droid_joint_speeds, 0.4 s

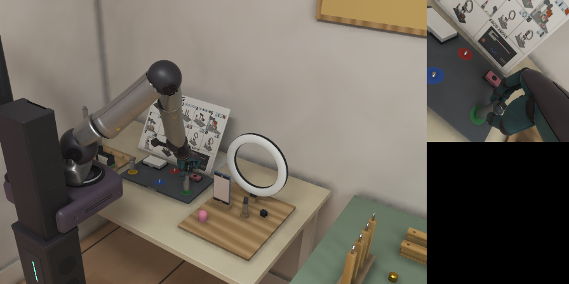R joints 54 50 36 121 -6 -10 -43, 477 -82 836, -1 2 -100, 97 25 0, 17, tips 15 28 124, 23 59 124, 6 62 125, -10 41 58, -21 41 52. Torso joints 704. Base. Camera -679 -1016 1781, 72 50 -47, 58 -81 2

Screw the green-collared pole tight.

[-1.07, -0.17, -0.53, 0.05, 2.13, -0.72, 0.30, 0.98, 0.002, 0.005, 0.000, 0.000, 0.000, 0.000, 0.000, 0.000, 0.000, -0.001, 0.002, -0.003, 0.000, 0.000, 0.000, -0.001, 0.000, 0.000, 0.000]
